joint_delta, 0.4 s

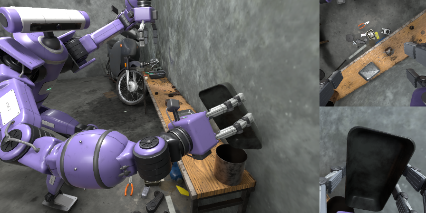R joints 88 59 -17 55 143 -49 66, 923 -239 236, 64 77 8, 63 -58 51, 101. L joints 160 83 -81 102 118 -110 57, 580 197 368, 0 0 -100, 0 100 0, 128. Torso joints 122. Camera 849 -687 459, -22 88 -43, 97 22 -4

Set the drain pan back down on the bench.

R539545458541404481586491 L501500500500500500500500
